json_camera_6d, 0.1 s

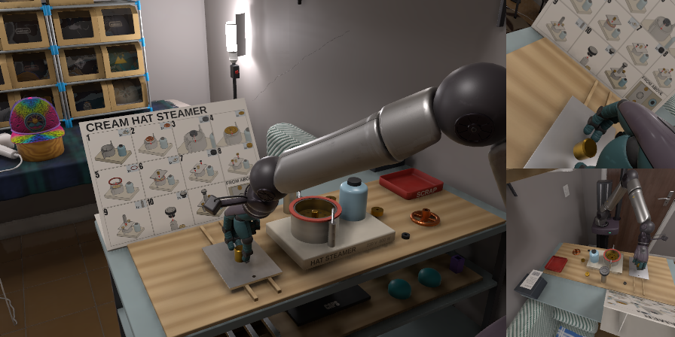R -26 170 966, 3 92 40, -45 -35 82, 36, tips 15 22 124, 24 74 125, 7 71 125, -10 41 63, -22 40 57. Base. Camera 586, -2 -92 -40
{"arm": {"position": [-0.026, 0.170, 0.966], "rotation": [-0.893, 0.205, -0.401, -0.450, -0.347, 0.823], "gripper": 0.036, "thumb": [0.015, 0.022, 0.124], "index": [0.024, 0.074, 0.125], "middle": [0.007, 0.071, 0.125], "ring": [-0.010, 0.041, 0.063], "little": [-0.022, 0.040, 0.057]}, "base": [0.000, 0.000, 0.000]}

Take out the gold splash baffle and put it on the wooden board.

{"arm": {"position": [-0.027, 0.151, 0.958], "rotation": [-0.892, 0.205, -0.402, -0.450, -0.347, 0.823], "gripper": 0.034, "thumb": [0.015, 0.022, 0.124], "index": [0.024, 0.072, 0.125], "middle": [0.007, 0.071, 0.125], "ring": [-0.010, 0.041, 0.064], "little": [-0.022, 0.040, 0.058]}, "base": [0.000, 0.000, 0.000]}
